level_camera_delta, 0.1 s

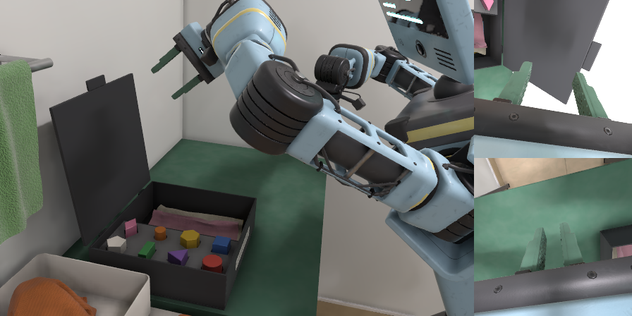R 255 413 1071, -1 100 0, -22 0 -98, 20. L -131 207 856, -73 66 16, -65 -75 14, 56. Base. Camera 629, 2 40 92, 100 -6 0

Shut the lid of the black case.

R495502503500500499500 L494504503500500499500 B500500500
